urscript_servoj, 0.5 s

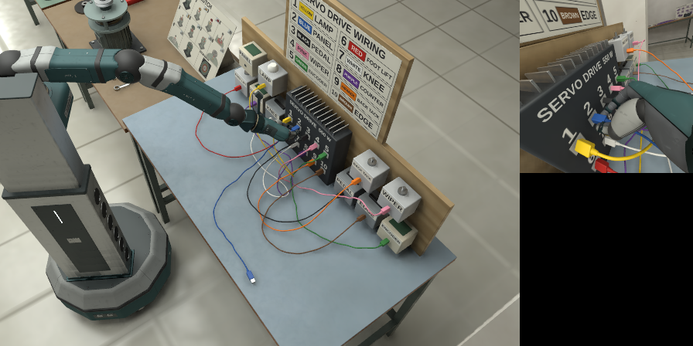R joints 95 81 49 -10 71, 23 -841 952, 52 -64 -57, -81 -58 -7, 4, tips 12 33 124, 16 60 126, 6 45 62. Torso joints 766. Base. Camera -1045 -633 2158, 59 -5 -80, -8 -100 0
servoj([1.6575, 1.4147, 0.8524, -0.1763, 1.2390])
rq_move(244)
set_thumb([0.012, 0.033, 0.124])
set_index([0.016, 0.060, 0.126])
set_middle([0.006, 0.045, 0.062])
set_torso([0.766])
set_base([0.000, 0.000, 0.0000])

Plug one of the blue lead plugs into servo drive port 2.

servoj([1.6808, 1.2908, 1.0741, -0.2801, 1.2392])
rq_move(214)
set_thumb([0.014, 0.026, 0.124])
set_index([0.015, 0.068, 0.125])
set_middle([0.006, 0.045, 0.068])
set_base([0.000, 0.000, 0.0018])
